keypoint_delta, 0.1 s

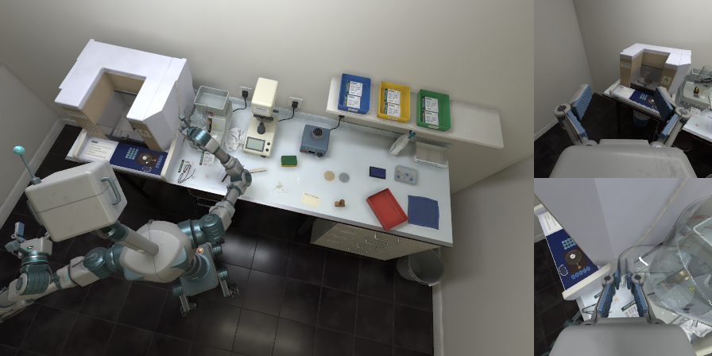R -373 1207 778, -60 57 56, 68 -1 73, 8. L -745 961 236, -30 7 95, 95 3 30, 96. Base. Camera 1496, 5 92 39, 100 -5 0

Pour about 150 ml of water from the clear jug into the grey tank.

R501479516497497496486501483 L499500500 B500500500
